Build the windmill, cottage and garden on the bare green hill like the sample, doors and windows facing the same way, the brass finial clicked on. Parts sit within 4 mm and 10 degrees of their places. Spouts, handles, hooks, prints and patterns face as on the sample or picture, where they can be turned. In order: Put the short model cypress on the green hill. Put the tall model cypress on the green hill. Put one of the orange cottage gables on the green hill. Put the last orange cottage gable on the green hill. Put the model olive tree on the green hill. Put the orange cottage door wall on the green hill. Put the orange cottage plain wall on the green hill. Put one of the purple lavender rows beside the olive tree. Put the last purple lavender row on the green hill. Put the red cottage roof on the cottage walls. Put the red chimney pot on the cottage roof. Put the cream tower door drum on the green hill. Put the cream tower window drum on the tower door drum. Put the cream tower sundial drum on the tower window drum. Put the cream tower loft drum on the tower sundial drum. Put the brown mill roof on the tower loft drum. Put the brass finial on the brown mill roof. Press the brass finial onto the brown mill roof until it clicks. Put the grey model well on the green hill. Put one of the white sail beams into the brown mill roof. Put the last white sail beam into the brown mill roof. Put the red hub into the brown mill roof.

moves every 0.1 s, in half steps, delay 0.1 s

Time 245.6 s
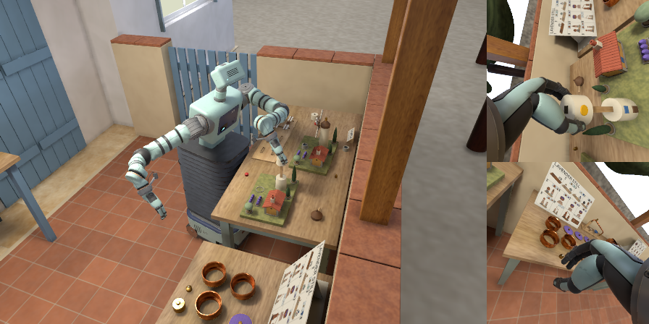C537 R397766511506600503563499423028t513519604i520559605m505559605e361747592 L536756588534593515460500592045t513490605i520432606m506433605e542732669

L500504503
L500504503
L499504504
L499506504
L499508504
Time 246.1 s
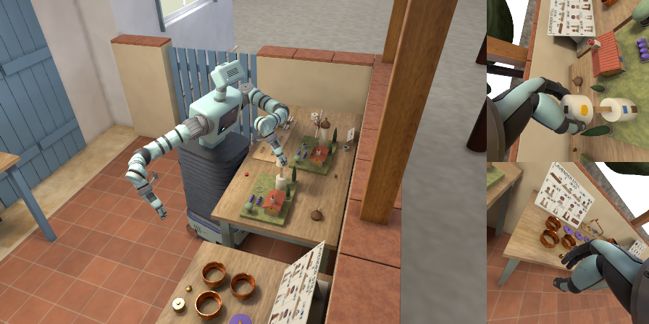C537 R397766511506600503563499423028t513519604i520559605m505559605e361747592 L536758588534593515461500592045t514490605i520432606m506433605e543733670

L499512504
L500518503
L499530501
L497542503
L499550504
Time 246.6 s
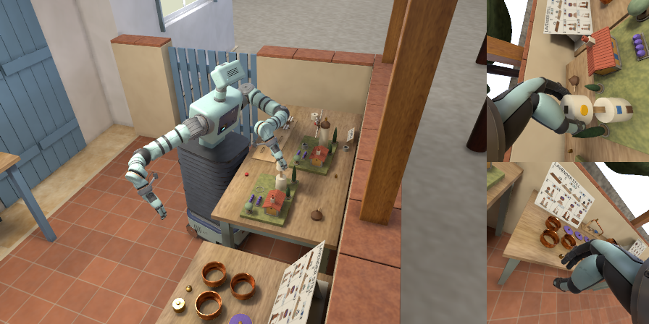C537 R397766511506600503563499423028t513519604i520559605m505559605e361747592 L536765588534593515461500592045t513490605i520432606m506433605e543737670

L499548504
L499540504
L500530503
L500520503
L499512504
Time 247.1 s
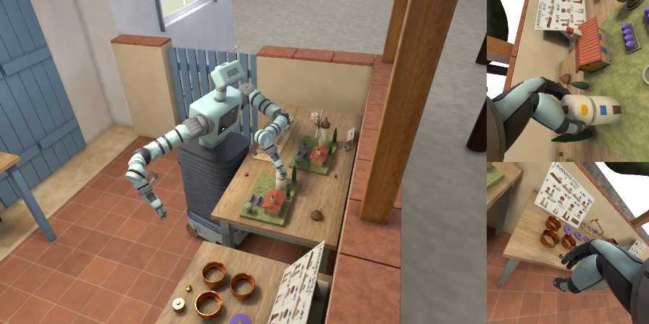C537 R397766511506600503563499423028t513519604i520559605m505559605e361747592 L536777588534593515461500592045t514490605i520432606m506433605e543744671

hold
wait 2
Lt500489499i500505500m500506499
Lt499500500i500501500m500501500
Lt500501500i500499500m500499500
Lt500501500i500498500m500498500
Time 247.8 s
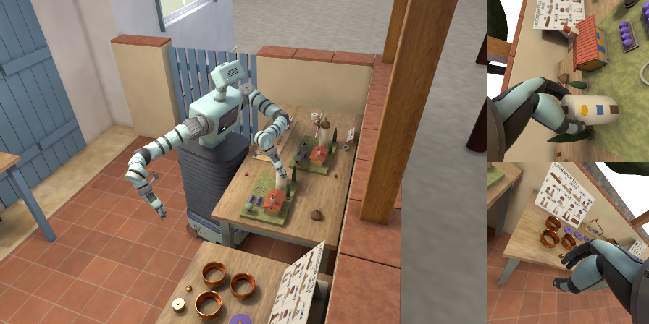C537 R397766511506600503563499423028t513519604i520559605m505559605e361747592 L536778588534593515461500592047t513491605i520432606m506433606e543745672

Lt500501500i500498500m500498500
Lt500502500i500497500m500497500
L500498503t500506500i500494500m500494500
Lt500504500i500496500
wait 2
L496488502t499503500i500497500m500497500
